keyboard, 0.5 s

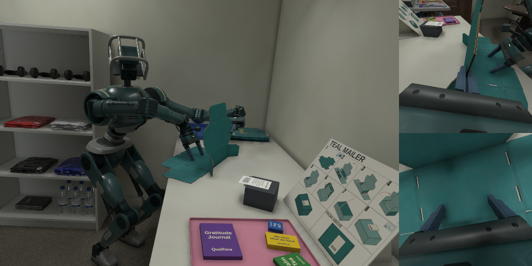R 21 484 1360, 46 86 -24, -46 0 -89, 99. L 202 361 1453, -34 42 -84, -89 16 43, 2. Base. Camera 502, 2 25 97, 100 -7 0

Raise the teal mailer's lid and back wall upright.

L> d12 r2 s5 i6 q1 j11 z15
